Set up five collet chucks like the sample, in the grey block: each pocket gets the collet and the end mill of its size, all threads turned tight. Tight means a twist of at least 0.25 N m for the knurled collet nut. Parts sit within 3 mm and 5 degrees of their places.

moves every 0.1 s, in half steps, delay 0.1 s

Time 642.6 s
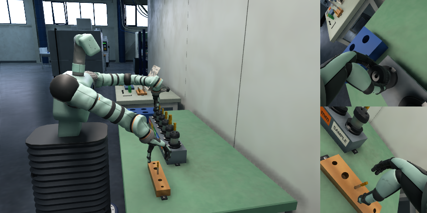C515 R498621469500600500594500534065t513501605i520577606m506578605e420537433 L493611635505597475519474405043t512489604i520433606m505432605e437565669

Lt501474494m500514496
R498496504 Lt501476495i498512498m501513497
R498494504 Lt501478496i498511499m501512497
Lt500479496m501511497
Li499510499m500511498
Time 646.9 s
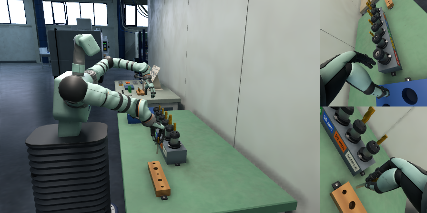C515 R497610496500600500586500551000t513532604i520540605m505544605e429539435 L477592661493599508432489573064t513499605i520422606m506422606e395536689

R496464623502474501500 L455474569493450492500
R494466622500474500500 L459476565495454493500
R496464623501476498500 L467478553496462494500
R496464623503476499500 L475484537498474495500
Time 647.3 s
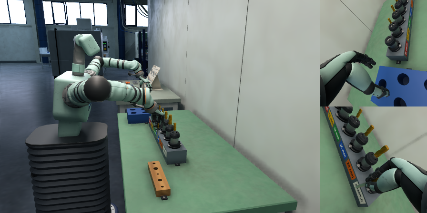C515 R496603523500600499575501566000t513532604i520540605m505544605e447540444 L468587677497600501409497542064t513499605i520422606m506422606e376536691

R494464622502474501500 L484490523500484496500
R494464622502474501500e571486591
R496466623503476499500e563486593
R496464623503476499500 L496496498
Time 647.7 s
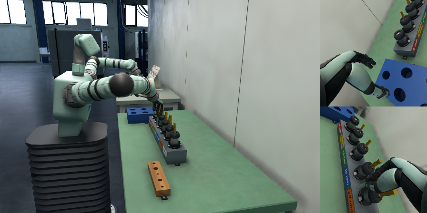C515 R495595551499600499561501580000t513532604i520540605m505544605e465538461 L465585682501600500404501528064t513499605i520422606m506422606e370536690

R495464620501476498500t499507498m500495497 L496496498
R495464620501476498500
R495464620503476499500
R495464620503476499500
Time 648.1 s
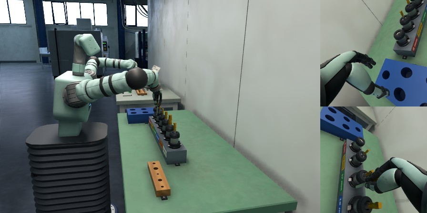C515 R495588579499600499545501589000t513531604i520540605m505544605e475536485 L465585683500600500404500529064t513499605i520422606m506422606e370536690

R496464621503476499500
R497466619503476499500
R498470622504476497500
R497482623504476497500
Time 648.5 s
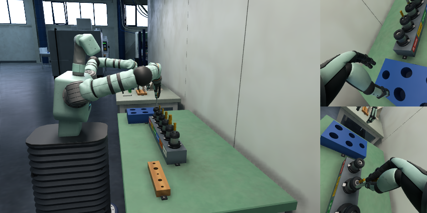C515 R493581606499600498527502596000t513531605i520540605m505544605e478537511 L465585683500600500404500529064t513499605i520422606m506422606e370536690

R497506610504478497500
R498536586505482498500
R500552554504488500500
R502552523
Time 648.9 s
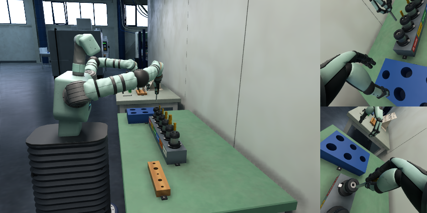C515 R492583631499600499510501600000t513531605i520540605m505544605e472545538 L465585683500600500404500529064t513499605i520422606m506422606e370536690

R503536504502500496500
R503514495
hold
R499498497t498507497
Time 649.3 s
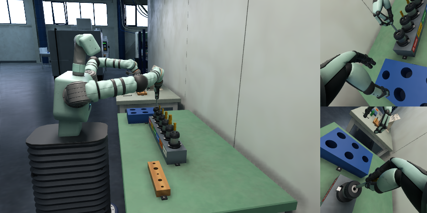C515 R493591635500600499507501600000t513531605i520540605m505544605e471551542 L465585682500600500404500529064t513499605i520422606m506422606e370536690

R499498497
hold
hold
R499498493e499496502 L498494495
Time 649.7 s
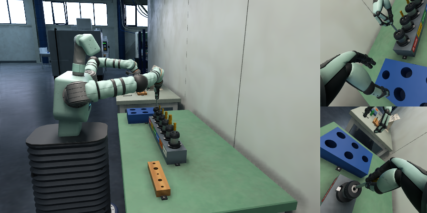C515 R493591635500600500508500600000t513531604i520540605m505544605e471551542 L465585683500600500404500529064t513499605i520422606m506422606e370536690

R498498490
hold
L499496497
hold
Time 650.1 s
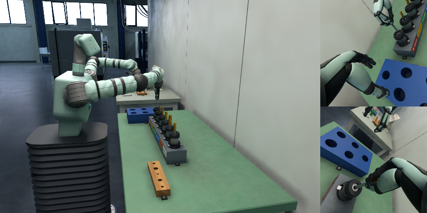C515 R493592634500600500508500600000t513531604i519540605m505544605e471550541 L465585682500600500404500529064t513499605i520422606m506422606e370536690

hold
R500504500
R501510503
R501514503
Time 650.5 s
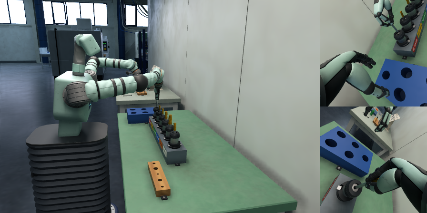C515 R493593634500600500508500600000t513531604i519540605m505544605e471550541 L465585682500600500404500529064t513499605i520422606m506422606e370536690

R498516499
R497516496
R497510496
R497504496
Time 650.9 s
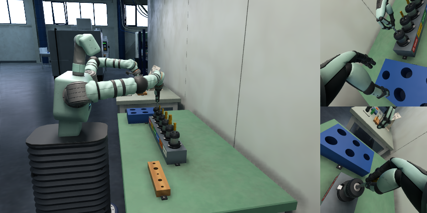C515 R494597635500600500508500600000t513531604i519540605m505544605e471553542 L465585682500600500404500529064t513499605i520422606m506422606e370536690

hold
hold
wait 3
R496494498
hold
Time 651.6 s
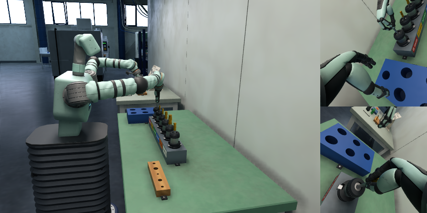C515 R494597635500600500508500600000t513531604i519540605m505544605e471553542 L465585682500600500404500529064t513499605i520422606m506422606e370536690

hold
hold
R494508495
R492520494
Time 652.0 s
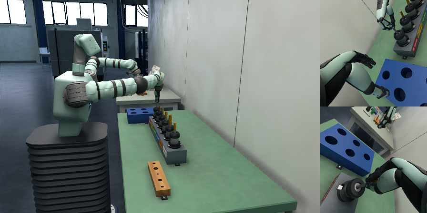C515 R493597635500600500508500600000t513531604i519540605m505544605e471553542 L465585682500600500404500529064t513499605i520422606m506422606e370536690

R494526495502500501500
R495528496t499504499i501500500m500495498
R497522496
R497516496t499505499
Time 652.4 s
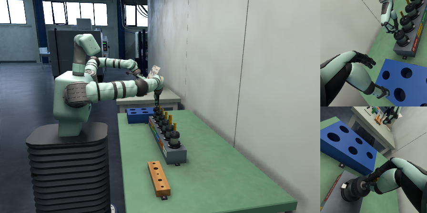C515 R493604635500600500508500600000t512530604i520540605m505544605e472557541 L465585682500600500404500529064t513499605i520422606m506422606e370536690

Ri500501500
hold
hold
Rt500503499i500501500m500498499
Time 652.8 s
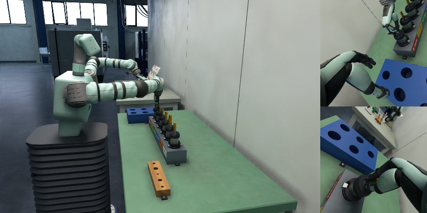C515 R493606635500600500508500600000t512530605i520539605m506543605e472558541 L465585682500600500404500529064t513499605i520422606m506422606e370536690

R497494496t500501500m500501500
R497492496t500499500
R497486496t500499500i501503501m500502500
R498466495t500498500i501504502m500502500
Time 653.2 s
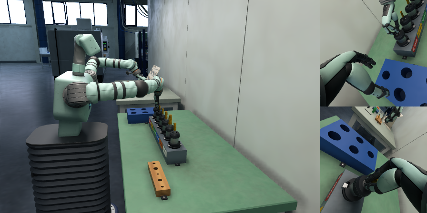C515 R493605635500600500508500600001t512528605i519538604m506545606e472558541 L465585682500600500404500529064t513499605i520422606m506422606e370536690

R500444487500498500500t500497500i501507502m500503500
R509436451500492500500t500493500i501514501m500509500e518466458
R518438413500484500500t501488499i500520499m500514499
R523458389500480500500t501485500i500521499m500518499
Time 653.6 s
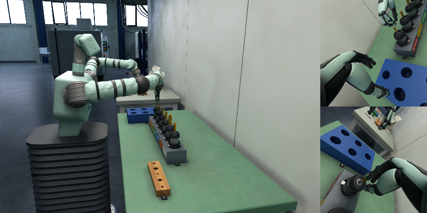C515 R494594628500600500503500600014t512523605i521549606m506552606e474552536 L465585683501600500404501529064t513499605i520422606m506422606e370536690

R525480376499478502500t500483499i499520499m500517499
R527496373499476502500t500482500i499517500m500517500
R524508378499476502500t500489500e513520406
R520534396497480501500t500496500
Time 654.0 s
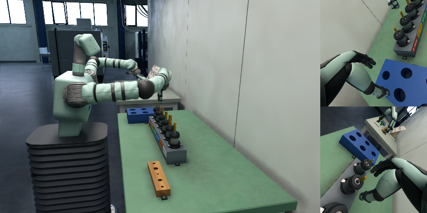C515 R500590602501600501487499599057t512503605i520573605m506573605e480553513 L465584682500600500404500529064t513499605i520422606m506422606e370536690

R515560420497486501500i500502500
R509574455499492502500
R502578483
R498560495
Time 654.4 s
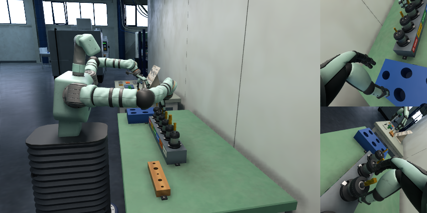C515 R503604588500600501478499597062t512502605i520577605m506577605e481561499 L465584682500600500404500529064t513499605i520422606m506422606e370536690

R499536497
R496516498
hold
R499498497
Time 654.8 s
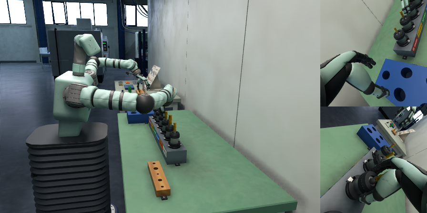C515 R503612588500600500478500597062t512502605i520577605m506577605e481567499 L465585682500600500404500529064t513499605i520422606m506422606e370536690

hold
Rt500502500i500497500m500497500
R499496497500502500500t500508500i500492500m500491500
R499496497500504500500t500511500i500488500m500488500
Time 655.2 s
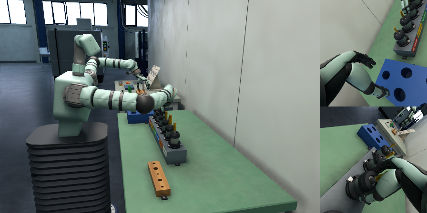C515 R503612588500600500478500598060t512503605i520575605m506575605e481567499 L465585682500600500404500529064t513499605i520422606m506422606e370536690

R497498496500506500500t500501500i500499500m500499500
R497498496500506500500t501505500i500498500m500498500
R499496497500504500500t501510499i500496500m499496499
R499496497500504500500t501514499i500493500m499493499
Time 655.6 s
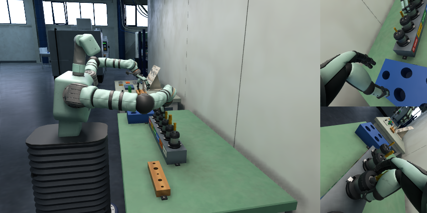C515 R503612588500600500482500598047t513510605i520569605m506569605e481567498 L465585682500600500404500529064t513499605i520422606m506422606e370536690

R499496497500506500500i500493499
R497496496500510500500t501513498i499491499m500492499
R497496496501528498500t501514498
R499496497501552498500
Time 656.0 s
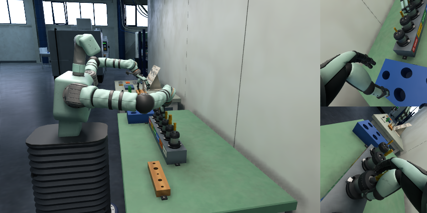C515 R503612588500600500490500599044t512511605i520568605m505567605e481566498 L465585683500600500404500529064t513499605i520422606m506422606e370536690

R499496497500572500500
R497498496500586500500
R496498498500592500500
R498496499500594500500
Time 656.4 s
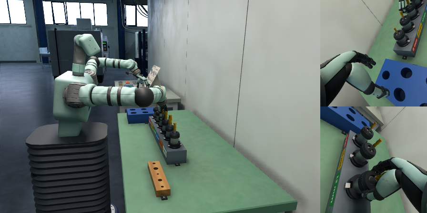C515 R503612588500600500545500589044t510511605i520568605m506568605e481558494 L465584682500600500404500529064t513499605i520422606m506422606e370536690

R499496497500594500500t506514498
R499496497500594500500
R497496501500594500500t510514498
R495496502498588499500
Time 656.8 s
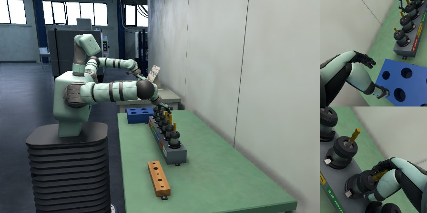C515 R504612587499600500592501538041t506512604i520567605m505565605e481552502 L465584682500600500404500529064t513499605i520422606m506422606e370536690

R494496504498556499500t514514499m500496499
Rt515512499m500498499
R497496505t513511499m500499499
Rt513510499i498494499
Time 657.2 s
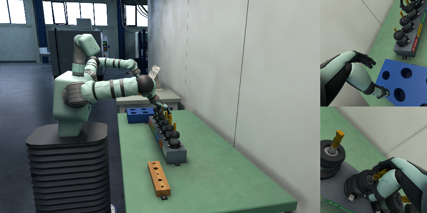C515 R503612587500600500600500506040t506513604i520567605m505564605e480548512 L465584682500600500404500529064t513499605i520422606m506422606e370536690

R498498499500500500500m500499500
hold
hold
hold
R496496507500498500500t509508500i500495500
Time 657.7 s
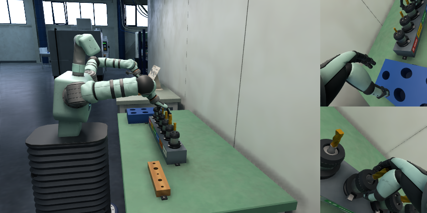C515 R504612586500600500600500507040t507512604i519567605m505564605e480548512 L465584682500600500404500529064t513499605i520422606m506422606e370536690

R496496509500492500500t504503500i500498500
R496498509499474502500t501500500i500501500m500501500
R496498507499452502500t500499500
R496498503501432503500t501499500i500502500m500502500
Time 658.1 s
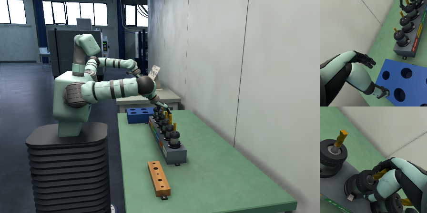C515 R504612587501600500599500516043t506511604i519568605m505565605e480549510 L465584682500600500404500529064t513499605i520422606m506422606e370536690

R496496498502426501500t502499500i500502500m500501500
R498496495501452498500t501497500i500505500m500504500
Rt503494500i501506500m501508500
Rt504495501i501504500m501508500
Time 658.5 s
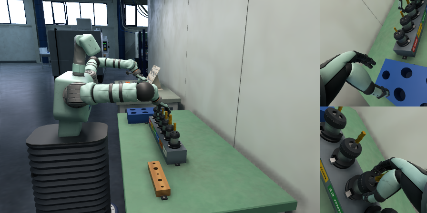C515 R503612588501600500581500558049t507508604i519570605m505568605e481554500 L465585682500600500404500529064t513499605i520422606m506422606e370536690

R498498499t504498501m500504500
Rm500501500
hold
hold
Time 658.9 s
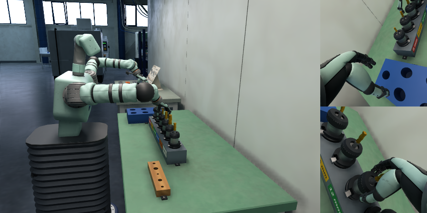C515 R503612588501600500581500559058t512504605i520574605m505575605e481554500 L465585683500600500404500529064t513499605i520422606m506422606e370536690

R498498495t501500500
hold
R498498499
R498498499
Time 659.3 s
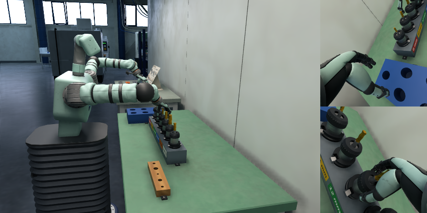C515 R503612587500600500581500559058t512504605i520574605m505575605e481554500 L465585682500600500404500529064t513499605i520422606m506422606e370536690

hold
Rt500504500i500495500m500494500
Rt500510500i500489500m500489500
Rt500511500i500488500m500488500
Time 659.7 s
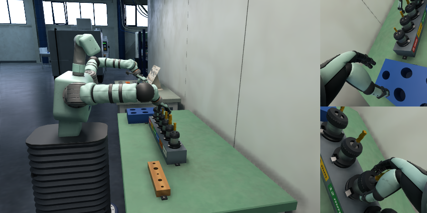C515 R503612588500600500581500559053t513506605i520571605m505572605e481554500 L465585682500600500404500529064t513499605i520422606m506422606e370536690

Rt500510500i500495500m500495500
Rt500506499
Rt502522496i499489498m500490497
Rt503536489i498481496m499483494
Rt504540486i498478495m499481493
Rt504541485i498476494m499479493
hold
R498496499500508500500
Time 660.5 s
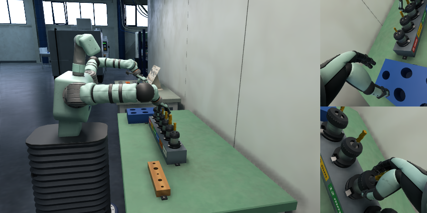C515 R503612587500600500581500559042t512512605i520567605m505565605e481554500 L465585682500600500404500529064t513499605i520422606m506422606e370536690

R498496499500526500500
R498496499500540500500t505538487i498478495m500480494
R498496499500544500500t506536488i498480495m500482494
R498496499500546500500t508533490i498482496m500483495
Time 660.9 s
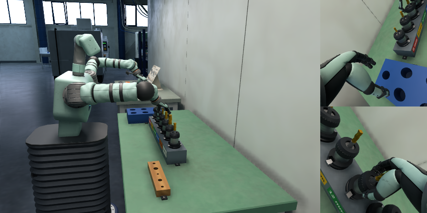C515 R503612588500600500590500544041t508511604i520565605m505565605e481553503 L465585682500600500404500529064t513499605i520422606m506422606e370536690

R498496499500546500500t510530492i498484496m499484495e496478545
R498496499500534500500t512528493i497486497m499485496
R498496499500516500500t513527494i497487497m499486496
Rt514526495i497488498m499487497
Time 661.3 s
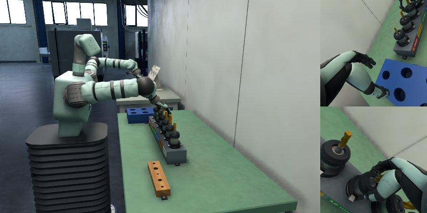C515 R503612588500600500599500515041t505511604i521564605m506565605e480549511 L465585682500600500404500529064t513499605i520422606m506422606e370536690

Rt515527494m499486496
Rt516529493i497487497
Rt516531492i497486497m498485495
Rt513525495i497488498m499487497 L500498496t500499500i500501500m500501500
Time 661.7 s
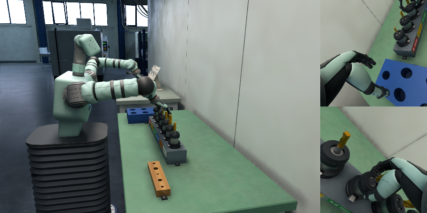C515 R503612588500600500599500514042t506511604i521565605m506565605e480549511 L465584682500600500404500529064t513499605i520422606m506422606e370536690

R498494499t504509500i499496500m500496500 L506500483500496500500t500497500
Rt499500500i500501500m501501500 L516500468500494500500t500499500
R498492499t500499500m500501500 L526504446500492500500t500497500m500502499
R497486496t500499500i500502500m500502500 L536506431500488500500t500501500m500501500
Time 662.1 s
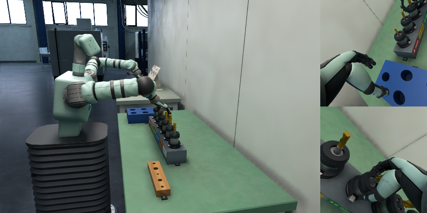C515 R503612588500600500599500514044t506509604i521565605m506567606e480549511 L467585679500600500404500526062t513498605i520423606m506423606e372536690

R497466496t501498500i500502500m500502500 L542508423500486500500t500501500
R499444493500498500500t502494500i500506500m500505500 L545508417500486500500m500499500
R504424473504484500500t504491500i500510500m500510500 L544508415501486498500
R510416447510464503500t505494500i500508500m499507500 L544508415501486498500
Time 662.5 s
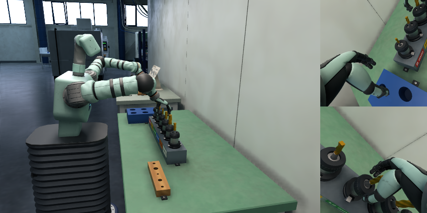C515 R503605588500600500599500514050t506506604i521569605m506570606e480545510 L476588663499600500401499517062t513498605i520423606m506424606e384535690

R516430417514442507500t504498501i499504500 L545510413500486500500e587490482
R522452391519426511500 L545514413500486500500
R526470379520418514500t502501500 L545520417499486497500
R529480378519414516500 L541530426499486497500
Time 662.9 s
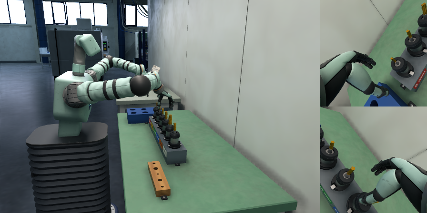C515 R507591572493599509585501552063t511501605i520576606m505577606e476545481 L487591645499600500400499506062t513498605i520423606m506423605e403534687

R531488382515414519500 L524550456
R529502392513420520500 L508568484498496499500
R517544428510442516500 L498564499
R506584465505468509500 L496548503
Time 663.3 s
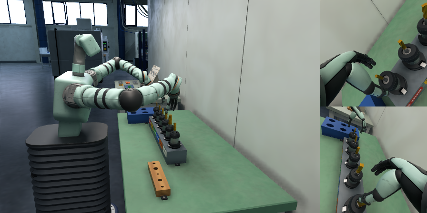C515 R513589546474596510538501593062t512502604i520576606m505577606e470555464 L493602634500600500400500499063t513498605i520423606m506423605e416538682

R501590485 L497532501
R496578494 L497520501
R496556498500500500500 L496510500
R498534499
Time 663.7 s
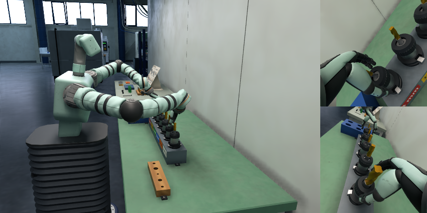C515 R514607541469595508524500597062t512502604i520576606m505577606e470567465 L493611634500600500400500499063t513498605i520423606m506423605e418542683

R498514499
R497502501
hold
L498496499
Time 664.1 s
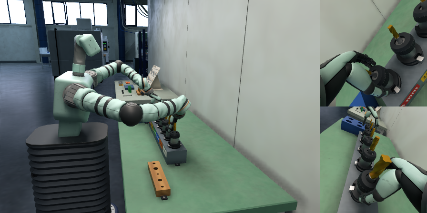C515 R514612541469595508524500597062t512502604i520576606m505577606e470569465 L493611634500600500400500499063t513498605i520423606m506423605e418542683

hold
hold
R497496501
hold
R497496501
R497496501
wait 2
R496496500500502500500t500506500i500495500m500495500 L497498501500502500500t500495500i500504500m500506500
R496496500500504500500t500512500i500490500m500489500 L497500501500504500500t500490500i500510500m500511500
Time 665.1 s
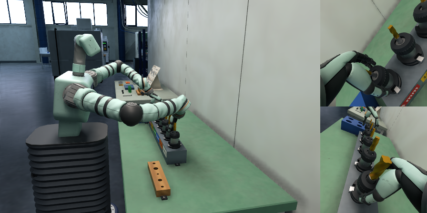C515 R514612541469595508524500597062t512502604i520576606m505577606e470569465 L493611634500600500400500499063t513498605i520423606m506423605e418542683

R496496498500504500500i500489500m500489500 L498500499500506500500t500489500i500510500m500511500
R496496498500504500500t500505500i500499500m500498499 L498498499500506500500t500497500i500505500m500505500
R498496499500506500500t501508500i500499500m500499499 L499496502500504500500t500502500i500504500m500500499
R498496499500510500500t501513499i499496500m500496499 L497498501500504500500t500496499i500501499m500503499
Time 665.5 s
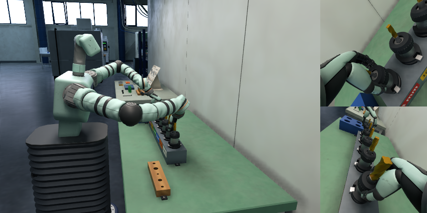C515 R513612541469595509527500596046t512510604i520569606m505568606e469569464 L493612634500600500400500503046t513491605i520432606m506432606e418543683

R496498498500528500500 L498498499501506498500t500490499i500503499m500505499
R496498498500552500500t502514498i499492499m500493499 L498496499501510498500t500485498i500505499m500507499
R497498496500574500500 L497496501500528500500e496494503
R495498496500586500500t502514498 L497498501499552502500t500485499i500507500m500508499
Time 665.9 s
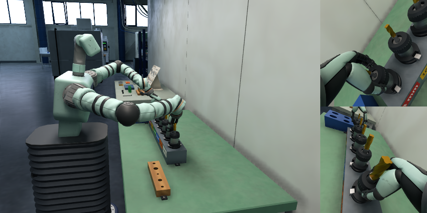C515 R513612541471595515548501587044t512511605i520569606m505568605e466567459 L493612634500600500400500508044t514490604i520433605m506433605e417543683

R493498496500586500500t502515498 L497498501499570502500
R493498501500584500500 L499498502500578500500t499486498e499526506
R493498501500588500500 L499498502501586498500m500509498
R495498502500592500500 L500498500500592500500
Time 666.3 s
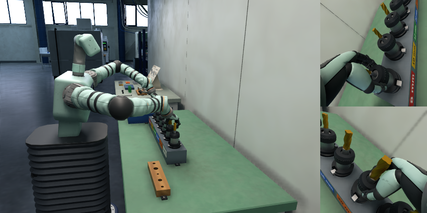C515 R513612541486595529592501540044t511512604i520568605m505567605e462559454 L493612634499600500416499554044t515490605i520433606m505433605e415544685

R495498502499594497500 L500498500497594501500
R496496503499592497500t506514498 L498498499497594501500
R498496504498562499500 L498498499500594500500t495486498i499507499m500507499
R499496502496524498500t511514498 L498496499500592500500
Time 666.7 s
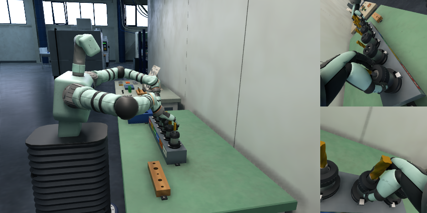C515 R513612541508594532596501472043t507512604i520568605m506568605e468561461 L493612634500600500470500595044t518490605i520433606m505434605e422555682

L496496498500564500500t493486498e544530466
Rt514515499 L498498499500526500500
hold
hold
